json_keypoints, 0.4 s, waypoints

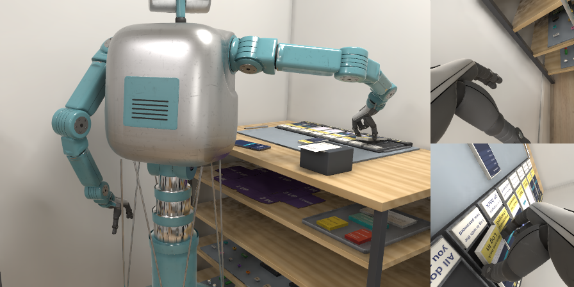R 463 -608 883, 25 -27 -93, 60 80 -7, 34, tips 15 12 124, 15 78 126, 7 45 63. L 100 270 532, 14 0 -99, -99 0 -14, 96, tips 15 12 123, 21 -106 124, 4 -106 125. Base. Camera -1183 -568 1200, 92 32 -22, 33 -94 1
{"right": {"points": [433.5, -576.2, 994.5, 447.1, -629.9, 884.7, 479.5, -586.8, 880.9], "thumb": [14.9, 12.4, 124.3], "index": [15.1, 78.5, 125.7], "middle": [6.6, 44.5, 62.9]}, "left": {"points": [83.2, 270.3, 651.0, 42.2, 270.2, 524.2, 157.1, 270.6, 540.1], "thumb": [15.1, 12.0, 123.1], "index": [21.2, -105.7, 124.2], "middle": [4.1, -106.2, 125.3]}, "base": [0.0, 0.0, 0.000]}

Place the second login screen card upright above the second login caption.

{"right": {"points": [436.3, -576.5, 989.6, 454.9, -622.9, 878.8, 478.2, -591.6, 876.5], "thumb": [15.8, 23.0, 123.4], "index": [16.1, 68.9, 124.6], "middle": [6.6, 44.6, 62.9]}, "left": {"points": [83.1, 270.3, 651.1, 42.1, 270.2, 524.2, 157.0, 270.6, 540.2], "middle": [4.1, -106.1, 125.3]}, "base": [-0.2, 0.0, 0.000]}
